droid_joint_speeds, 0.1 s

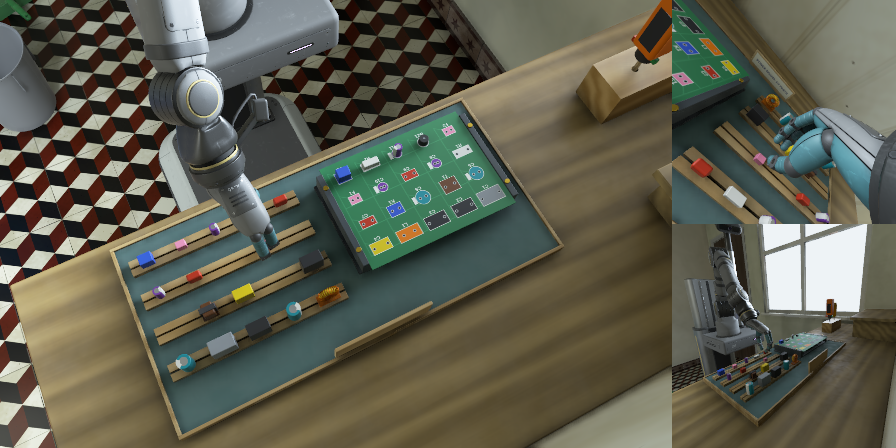R joints 18 12 0 123 51 15 -66, 480 -86 75, 0 0 -100, 100 3 0, 17, tips 13 25 104, 20 55 105, 6 54 105. Torso joints 538. Base. Camera 778 -122 796, -34 17 -92, 44 90 1

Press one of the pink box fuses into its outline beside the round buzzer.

[0.00, 0.00, 0.00, 0.00, 0.00, 0.00, 0.00, 0.78, 0.000, 0.000, 0.000, 0.000, 0.000, 0.000, 0.000, 0.000, 0.000, 0.000, 0.000, 0.000, 0.00]
